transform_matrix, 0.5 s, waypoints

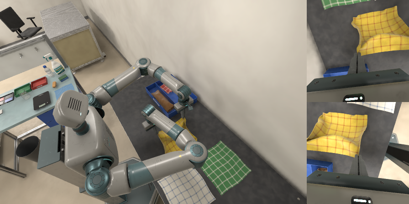R 401 46 164, 5 1 -100, -98 -17 -5, 2. L 631 84 166, 0 0 -100, -98 -18 0, 2. Base. Camera 320 -497 1150, 12 63 -77, 93 -35 -13
right matrix: 0.175 -0.983 0.051 0.401 -0.985 -0.174 0.011 0.046 -0.002 -0.053 -0.999 0.164; gripper: 0.002
left matrix: 0.177 -0.984 0.002 0.631 -0.984 -0.177 0.000 0.084 0.000 -0.002 -1.000 0.166; gripper: 0.002
base: 0.000 0.000 0.000

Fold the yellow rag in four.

right matrix: 0.173 -0.983 0.057 0.395 -0.985 -0.173 0.009 0.087 0.001 -0.058 -0.998 0.121; gripper: 0.000
left matrix: 0.173 -0.985 0.009 0.625 -0.985 -0.173 0.001 0.125 0.000 -0.009 -1.000 0.123; gripper: 0.000
